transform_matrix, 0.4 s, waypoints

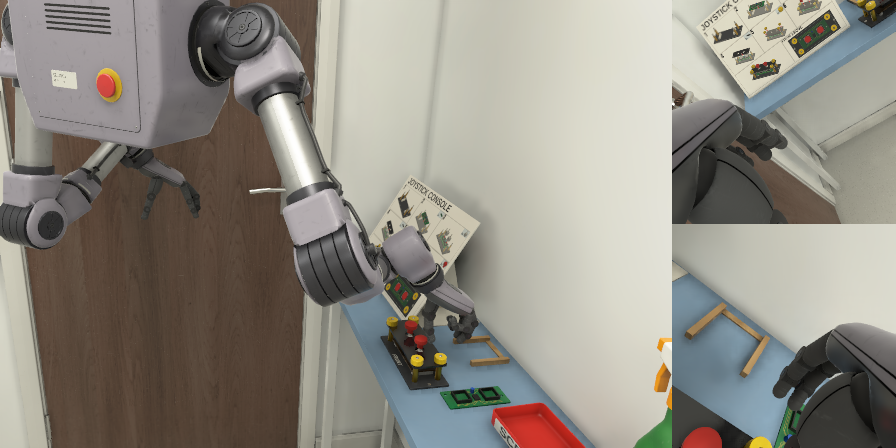R 296 -509 902, 0 -1 -100, 60 -80 1, 43, tips 15 18 124, 23 76 125, 5 75 126, -11 40 66, -27 38 59. L 320 190 1018, 0 0 -100, -70 72 0, 96, tips 15 12 123, 26 -105 124, 5 -106 125, -16 -106 122, -40 -102 103. Base. Camera -721 -684 1484, 87 37 -34, 41 -91 6
right matrix: 0.797 0.604 -0.001 0.296 0.604 -0.797 -0.008 -0.509 -0.006 0.006 -1.000 0.902; gripper: 0.043; thumb: 0.015 0.018 0.124; index: 0.023 0.076 0.125; middle: 0.005 0.075 0.126; ring: -0.011 0.040 0.066; little: -0.027 0.038 0.059
left matrix: -0.717 -0.697 -0.001 0.320 -0.697 0.717 -0.003 0.190 0.003 -0.002 -1.000 1.018; gripper: 0.096; thumb: 0.015 0.012 0.123; index: 0.026 -0.105 0.124; middle: 0.005 -0.106 0.125; ring: -0.016 -0.106 0.122; little: -0.040 -0.102 0.103
base: 0.000 0.000 0.000

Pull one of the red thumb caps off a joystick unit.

right matrix: 0.796 0.605 -0.002 0.307 0.605 -0.796 -0.002 -0.456 -0.003 0.000 -1.000 0.911; gripper: 0.038; thumb: 0.015 0.019 0.124; index: 0.023 0.074 0.125; middle: 0.005 0.072 0.125; ring: -0.011 0.040 0.065; little: -0.027 0.038 0.060
left matrix: -0.717 -0.697 0.000 0.320 -0.697 0.717 -0.004 0.190 0.003 -0.003 -1.000 1.019
